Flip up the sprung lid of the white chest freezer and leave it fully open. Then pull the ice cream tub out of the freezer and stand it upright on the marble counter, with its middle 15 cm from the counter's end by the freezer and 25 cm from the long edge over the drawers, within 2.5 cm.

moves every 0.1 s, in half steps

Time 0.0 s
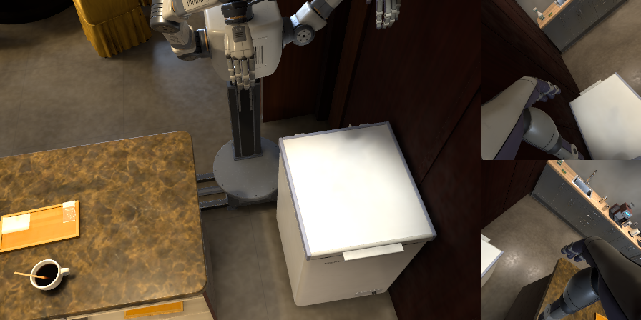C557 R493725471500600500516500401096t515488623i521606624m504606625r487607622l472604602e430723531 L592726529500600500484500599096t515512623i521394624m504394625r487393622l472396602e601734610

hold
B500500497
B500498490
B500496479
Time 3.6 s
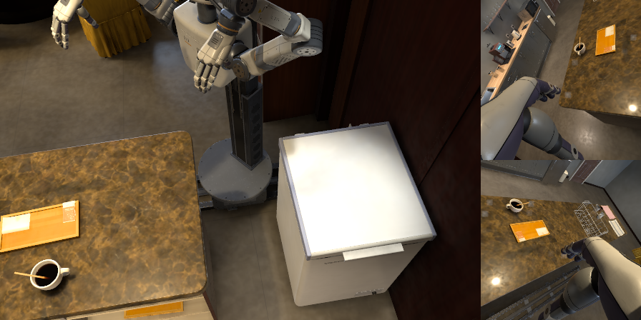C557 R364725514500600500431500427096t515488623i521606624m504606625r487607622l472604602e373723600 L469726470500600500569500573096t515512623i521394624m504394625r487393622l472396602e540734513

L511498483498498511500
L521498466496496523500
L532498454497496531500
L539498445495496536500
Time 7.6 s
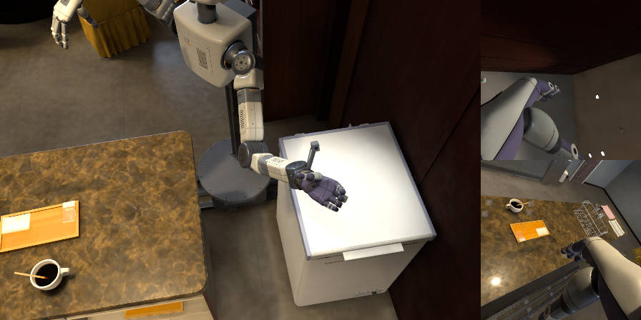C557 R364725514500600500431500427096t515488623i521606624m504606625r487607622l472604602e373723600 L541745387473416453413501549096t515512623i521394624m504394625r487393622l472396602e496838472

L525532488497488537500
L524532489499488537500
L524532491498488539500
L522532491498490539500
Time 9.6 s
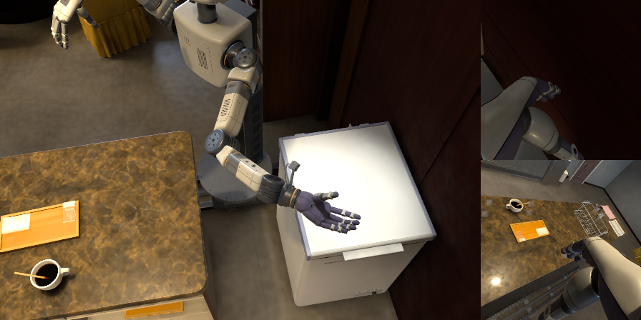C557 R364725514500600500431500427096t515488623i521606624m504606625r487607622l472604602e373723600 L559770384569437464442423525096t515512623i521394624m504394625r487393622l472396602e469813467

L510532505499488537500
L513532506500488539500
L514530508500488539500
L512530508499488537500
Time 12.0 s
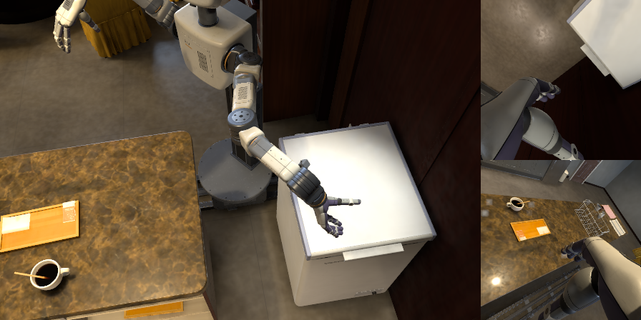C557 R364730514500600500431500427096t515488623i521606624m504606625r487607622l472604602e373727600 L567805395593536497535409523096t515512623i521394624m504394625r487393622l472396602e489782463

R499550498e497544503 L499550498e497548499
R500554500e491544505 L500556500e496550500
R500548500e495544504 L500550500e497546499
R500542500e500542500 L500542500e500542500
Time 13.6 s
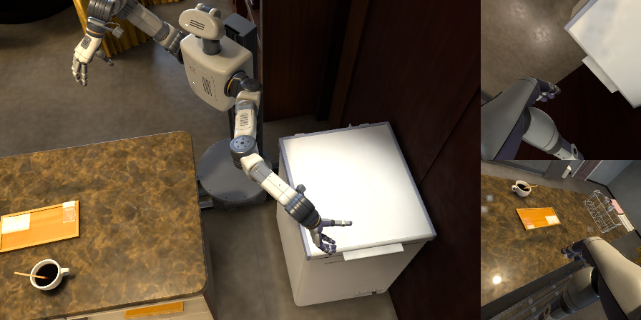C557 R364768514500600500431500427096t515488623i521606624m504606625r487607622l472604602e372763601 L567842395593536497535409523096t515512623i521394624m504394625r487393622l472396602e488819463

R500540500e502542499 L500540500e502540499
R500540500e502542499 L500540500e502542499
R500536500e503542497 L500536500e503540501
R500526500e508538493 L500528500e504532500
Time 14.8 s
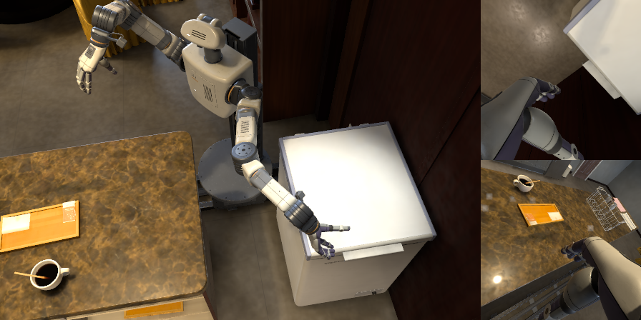C557 R364777514500600500431500427096t515488623i521606624m504606625r487607622l472604602e373775600 L567852395593536497535409523096t515512623i521394624m504394625r487393622l472396602e489830463

R500518500e500520500 L500518500e500520500
R500530500e501532497 L500530500e502532499
R502540499e500540500 L500540500e500540500
R500550500e497544503 L500550500e498546501
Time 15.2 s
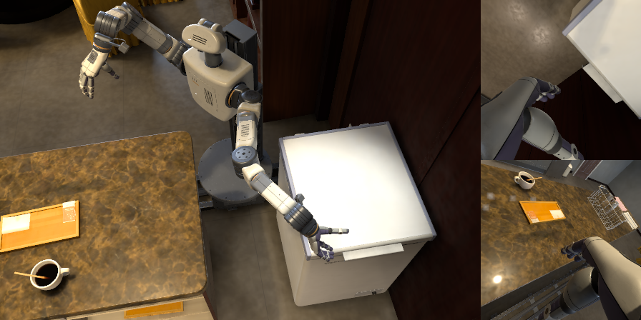C557 R364784514500600500431500427096t515488623i521606624m504606625r487607622l472604602e373781600 L567859395593536497535409523096t515512623i521394624m504394625r487393622l472396602e489836463

R500556500e492546507 L500556500e496550500
R500550500e495544504 L500550500e497546499
R500544500e498544501 L500544500e500544500
R500542500e500542500 L499542498e500542500
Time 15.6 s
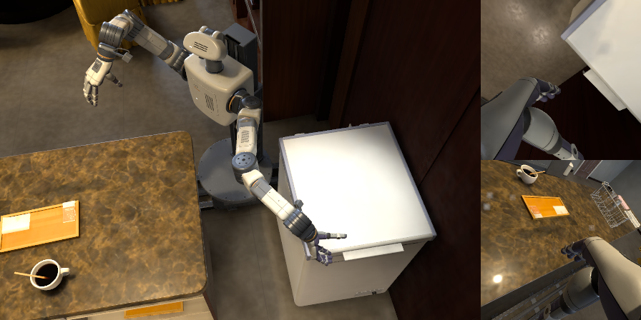C557 R364793514500600500431500427096t515488623i521606624m504606625r487607622l472604602e372790601 L567868395593536497535409523096t515512623i521394624m504394625r487393622l472396602e488846463

R500544500e500542500 L500542500e500542500
R500544500e500542500 L500544500e500544500
R500540500e502542499 L500542500e500542500
R500542500e500542500 L500542500e500542500
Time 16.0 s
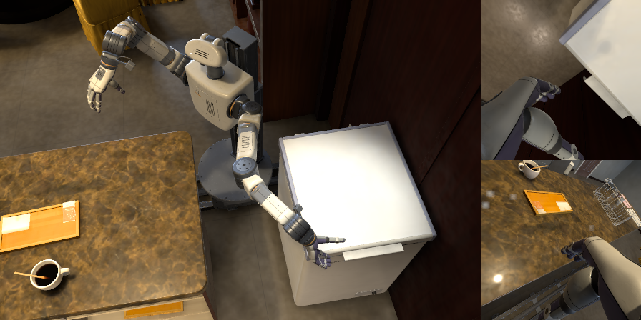C557 R364804514500600500431500427096t515488623i521606624m504606625r487607622l472604602e372799601 L567878395593536497535409523096t515512623i521394624m504394625r487393622l472396602e488855463

R500540500e501542497 L500540500e502540499
R500542500e501544497 L500540500e500542500
R500544500e500544500 L500544500e500544500
R500546500e500544500 L500546500e500544500
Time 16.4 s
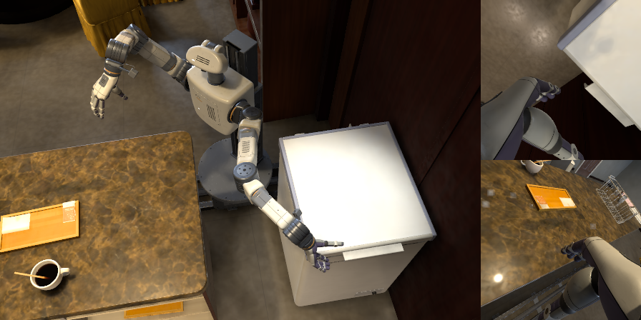C557 R364812514500600500431500427096t515488623i521606624m504606625r487607622l472604602e372809601 L567886395593536497535409523096t515512623i521394624m504394625r487393622l472396602e488864463

R500544500e500544500 L500546500e500546500
R500542500e500544500 L500542500e500544500
R500540500e502542499 L500540500e500542500
R500542500e500542500 L500542500e500542500
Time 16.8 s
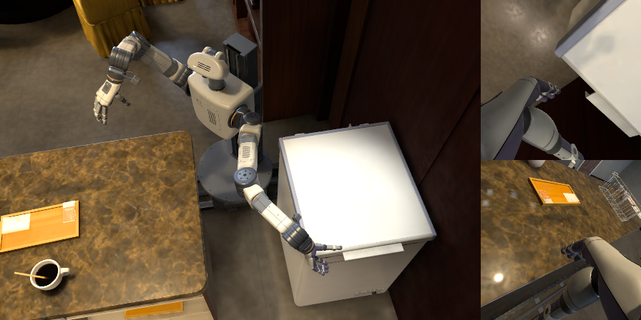C557 R364821514500600500431500427096t515488623i521606624m504606625r487607622l472604602e372818601 L567896395593536497535409523096t515512623i521394624m504394625r487393622l472396602e488873463

R500542500e500542500 L500542500e500540500
R500536500e503542497 L500536500e503538501
R500526500e508536493 L500526500e505532502
R500514500e507522495 L500514500e504518500
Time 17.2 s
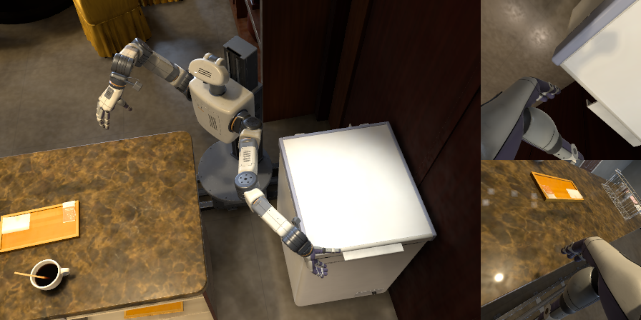C557 R364829514500600500431500427096t515488623i521606624m504606625r487607622l472604602e373826600 L567903395593536497535409523096t515512623i521394624m504394625r487393622l472396602e489881463

Le502506499
hold
hold
hold
L500502500
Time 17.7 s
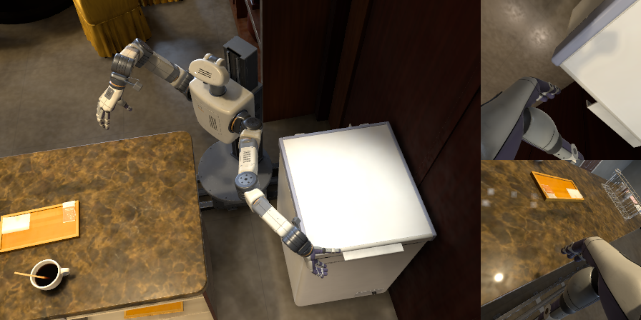C557 R364829514500600500431500427096t515488623i521606624m504606625r487607622l472604602e373827600 L567903395593536497535409523096t515512623i521394624m504394625r487393622l472396602e489882463

L503504503501500502500
L510510505
L525522510501498504500
L540536515504496505500
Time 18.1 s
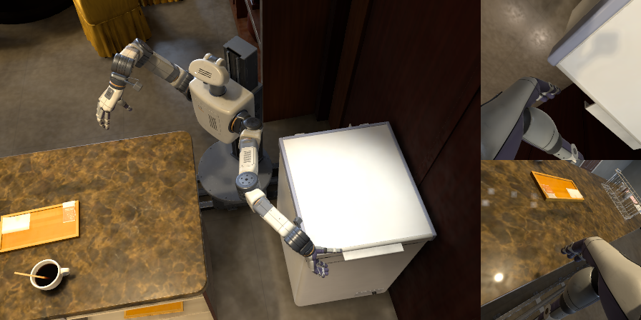C557 R364829514500600500431500427096t515488623i521606624m504606625r487607622l472604602e373827600 L568905395593537497536410523096t515512623i521394624m504394625r487393622l472396602e490883463

L552544519504496505500
L557546521502498506500
L557540521502498506500
L557532521
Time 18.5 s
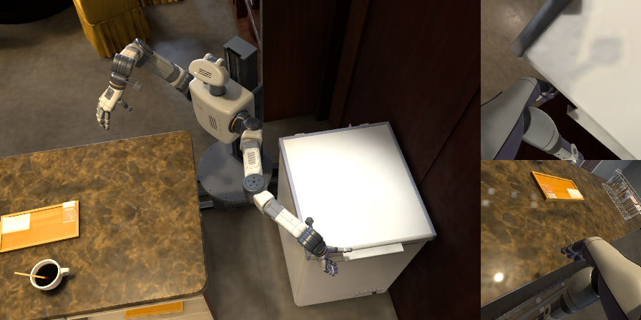C557 R364829514500600500431500427096t515488623i521606624m504606625r487607622l472604602e373827600 L581915400591541501540411521096t515512623i521394624m504394625r487393622l472396602e497886463

L554522518
L549512518
L545500517
L539486517
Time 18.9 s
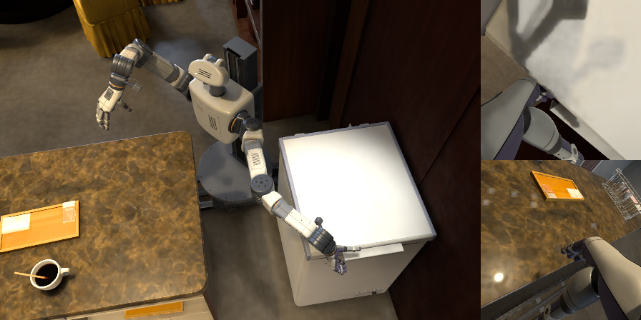C557 R364829513500600500431500427096t515488623i521606624m504606625r487607622l472604602e373827600 L589918402591541503540411522096t515512623i521394624m504394625r487393622l472396602e505887463

L529476515
L519468512499504498500
L510460509499502498500
L501456504500500496500
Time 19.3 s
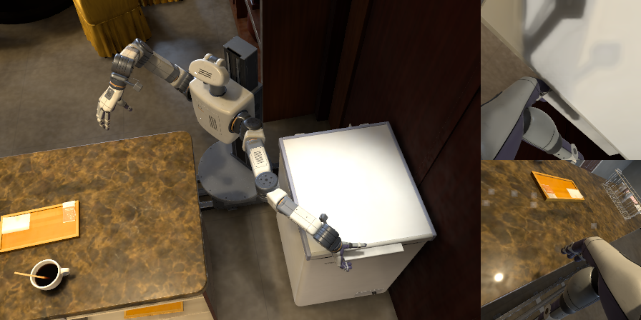C557 R364829513500600500431500427096t515488623i521606624m504606625r487607622l472604602e373827600 L594914404591541504539411522096t515512623i521393624m504392625r487393622l472396602e509884465

L500446504500498494500
L499432509500496494500i499508503m501502501
L499418513499494492500i498513506
L503408518498490490500i497518508m501501500
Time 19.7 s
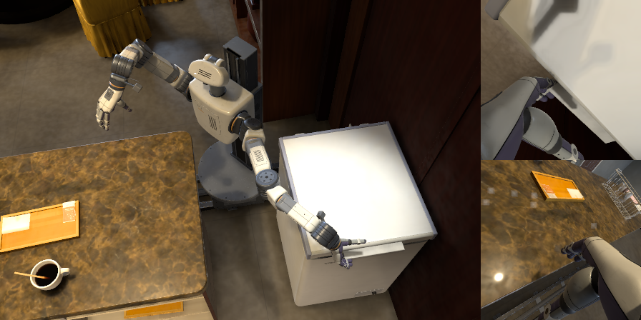C557 R364829513500600500431500427096t515488623i521606624m504606625r487607622l472604602e373827600 L591902404593537507535409523096t515512623i523379617m504393626r487393622l472396602e510880466

L501398521497488486500i497521509
L504394526496486484500i497525510
L501392532495484482500i497527510
L501388536492482479500i497529510
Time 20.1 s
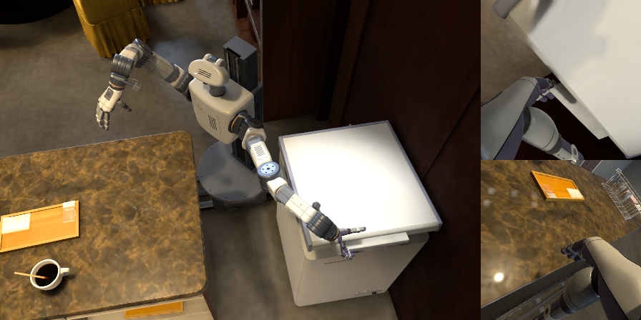C557 R364829513500600500431500427096t515488623i521606624m504606625r487607622l472604602e373827600 L589884407594531513527408528096t515512623i523382618m504395625r487393622l472396602e512871469

L500386540491482478500i497531510
L503386546493482477500i496531509m501499500
L504388550493480477500i496529507
L505390554493480475500m501498500
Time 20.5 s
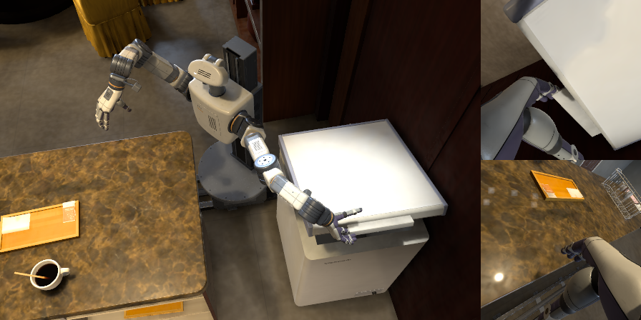C557 R363829513500600500431500427096t515488623i521606624m504606625r487607622l472604602e373827600 L585859415595521523511407536096t515512623i522397625m504395625r487393622l472396602e510862473

L507392557493480475500
L497392559495482476500i497509501
L490394557495482476500i498505501
L489396560495482476500i497501500m499500500
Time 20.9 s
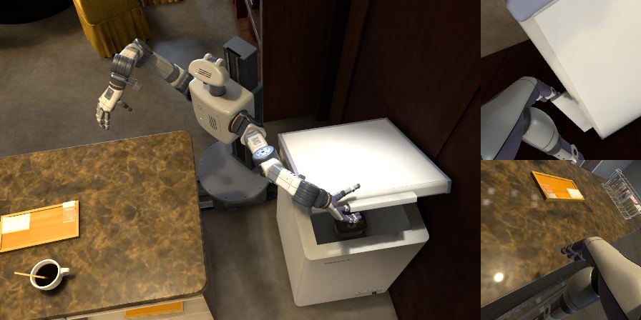C557 R364829513500600500431500427096t515488623i521606624m504606625r487607622l472604602e373827600 L584838427594508534493408539095t515512623i521412629m505393625r487393622l472396602e509854477

L487398563498484477500i497497499
L484400566498484477500i496496499m499502500
L484402570500482478500i496496499
L481402574502482478500i495497499m501508502
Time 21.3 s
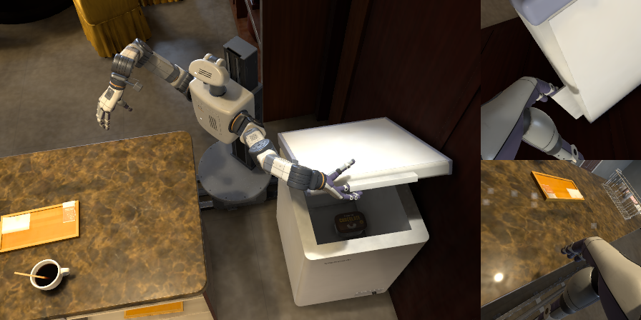C557 R364829513500600500431500427096t515488623i521606624m504606625r487607622l472604602e373827600 L580819440590495544477410537096t515512623i522399626m503386623r487393622l472396602e506848481

L480406576503482480500i495499499m501511502
L479410581506480481500i495499499m502514503
L480412582510478481500i494499499m502516503
L481414584512478481500m503517504
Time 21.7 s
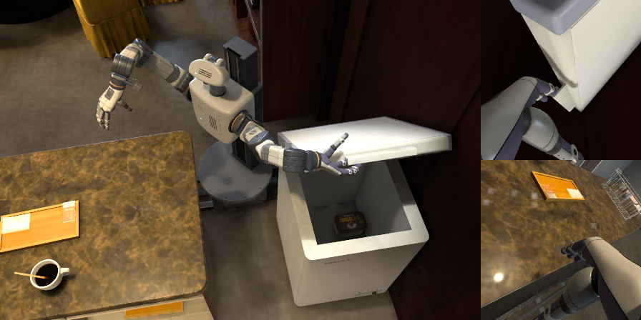C557 R364829513500600500431500427096t515488623i521606624m504606625r487607622l472604602e373827600 L576801455583483553464411527096t515512623i522397625m502385622r487393622l472396602e506842486

R501500502 L481416591514478482500i494498499m503519504
L482420594516476485500i493498499m504521504
L484426598515476488500m505522504
L488430603512476493500i493499499m505521504
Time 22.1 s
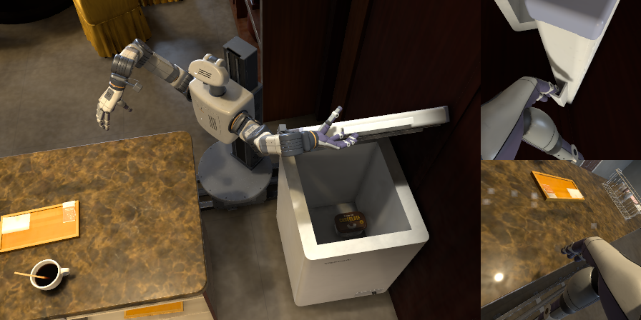C557 R364829513500600500431500427096t515488623i521606624m504606625r487607622l472604602e373827600 L572788471575471560456411513096t515512623i522394624m502389624r487393622l472396602e504838489

L487434606511476496500m504519503
L485440608513478499500i497501500
L484446604511480502500i503500500m501511501
L487452601510482503500i504499500m501509501
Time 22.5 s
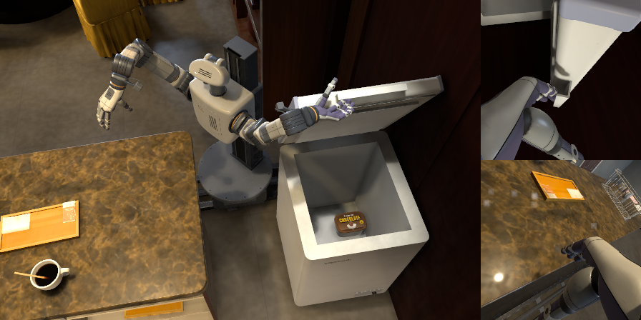C557 R364829513500600500431500427096t515488623i521606624m504606625r487607622l472604602e373827600 L569774495564465568455411496096t515512623i517396624m505399626r487393622l472396602e504833495

L491464583507486502500i504499500m501508501
L494482545m500507501
Lm499505501
Lm499504501
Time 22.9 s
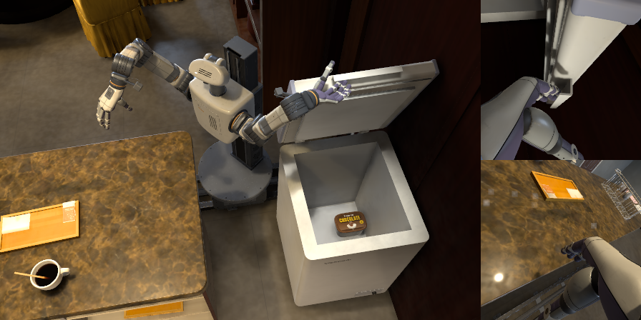C557 R364829514500600500431500427096t515488623i521606624m504606625r487607622l472604602e373827600 L567769506561464571457410491096t515512623i521395624m506400627r487393622l472396602e502832496

Lm499502500
Lm499493499
L500498504500498500500m499491498
L498490529501494502500
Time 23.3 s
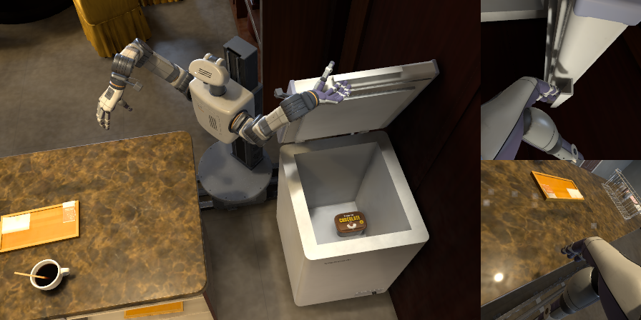C557 R364829514500600500431500427096t515488623i521606624m504606625r487607622l472604602e373827600 L567769506560463571456410491096t515512623i521395624m505398626r487393622l472396602e502832496

L495482560504490505500m499496499
L492478576504490505500
L493478578503490503500m502499500
L495484566
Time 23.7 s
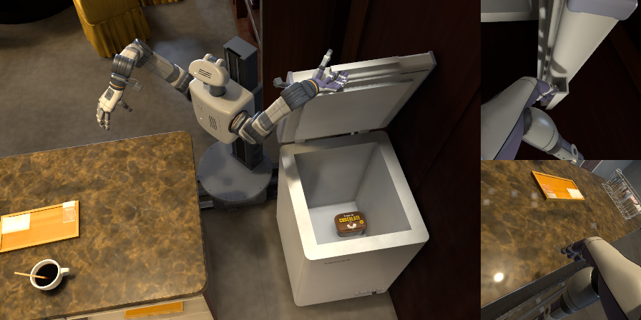C557 R364829513500600500431500427096t515488623i521606624m504606625r487607622l472604602e373827600 L565765518557464574460409487096t515512623i521394624m502393625r487393622l472396602e501830499

L496490551503494501500m503500501
L494492541501496504500m502502501
L495492536501496502500i501500500m501503501
L496492536
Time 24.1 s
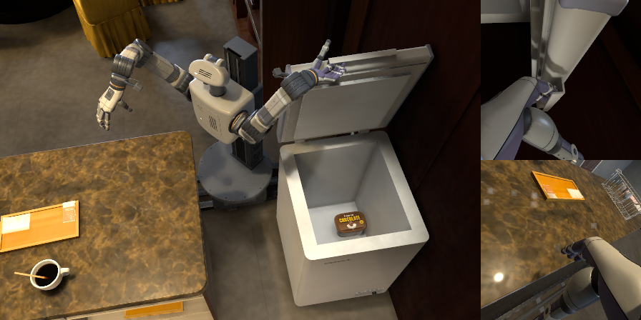C557 R364829513500600500431500427096t515488623i521606624m504606625r487607622l472604602e373827600 L565764527556464575462409485096t515512623i519394624m505392625r487393622l472396602e500829500

L497494527m500503501
L499496513i503501501
hold
Lm499503500
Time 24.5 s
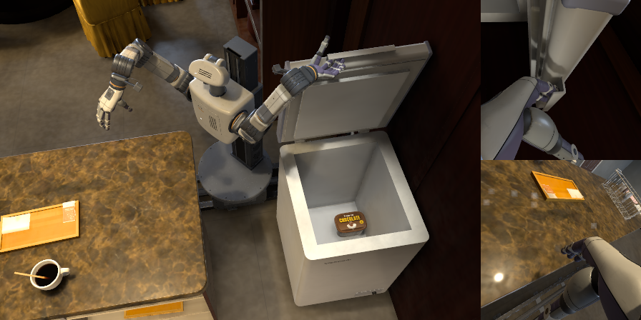C557 R364829513500600500431500427096t515488623i521606624m504606625r487607622l472604602e373827600 L564763529555464575462409485096t515512623i520393624m506393626r487393622l472396602e499829501

hold
Li503502501m498503500
L499498498
L498500490i504502501m498504501
L495502474503500501500
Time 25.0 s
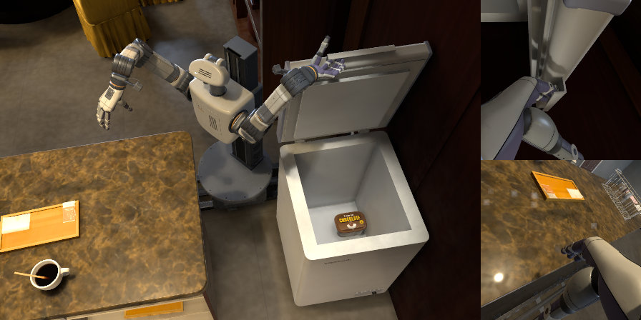C557 R364829514500600500431500427096t515488623i521606624m504606625r487607622l472604602e373827600 L564764529555465576462409485096t515512623i522394624m505393625r487393622l472396602e499829500

L487506456
L477514445503502501500i499500500
L472520444503504501500i498499500m500500499
L469524446503506503500m501498499
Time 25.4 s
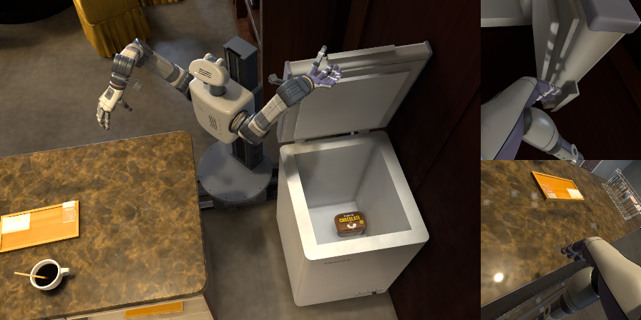C557 R364829514500600500431500427096t515488623i521606624m504606625r487607622l472604602e373827600 L561765520556464574462409484096t515512623i523395625m503396626r487393622l472396602e497831496

L472528449503508507500i498499500
L487534454507512512500
L506538459509516518500m500499500
L521544464511520524500
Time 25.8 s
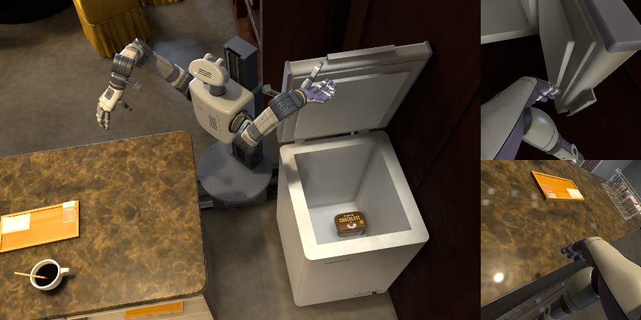C557 R364829514500600500431500427096t515488623i521606624m504606625r487607622l472604602e373827600 L557772510563465569467407482096t515512623i521395624m504394625r487393622l472396602e491837490

L528548468512522525500
L529550470514524527500
L529552470514524527500
L527554469514524527500
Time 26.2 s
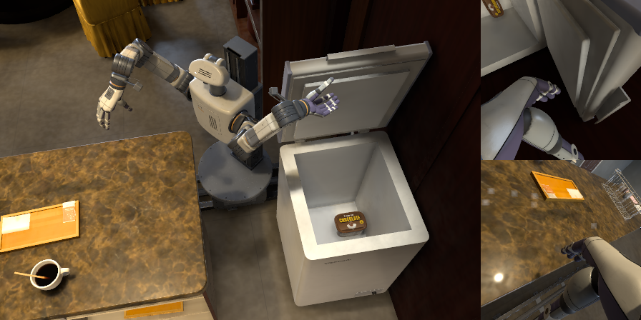C557 R364829514500600500431500427096t515488623i521606624m504606625r487607622l472604602e373827600 L563782502580472554482404477096t515512623i521394624m504394625r487393622l472396602e486841486

L527556469514524527500
L527558469514524527500
L527558470514524525500
L525560469514526525500
